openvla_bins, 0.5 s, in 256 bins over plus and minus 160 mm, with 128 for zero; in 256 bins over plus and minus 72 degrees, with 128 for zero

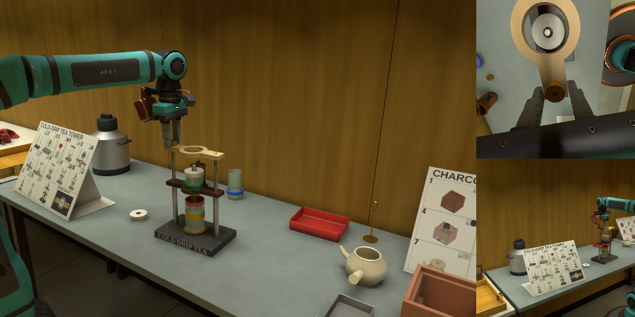R -199 -52 1111, -1 95 32, -43 29 -86, 36. Base. Camera 610, 1 -95 -32

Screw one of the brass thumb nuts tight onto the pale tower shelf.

128 128 128 129 53 103 84 128 128 128
